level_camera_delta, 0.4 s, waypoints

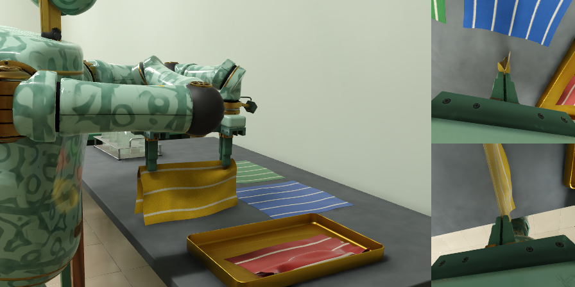R -144 269 1054, 0 100 -1, 46 -1 -89, 2. L 31 273 1141, -1 100 1, 47 1 -88, 2. Base. Camera 400, 1 20 98, 100 -3 0

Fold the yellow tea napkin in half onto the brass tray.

R500473498500499500501 L501473501500499499501 B500500500
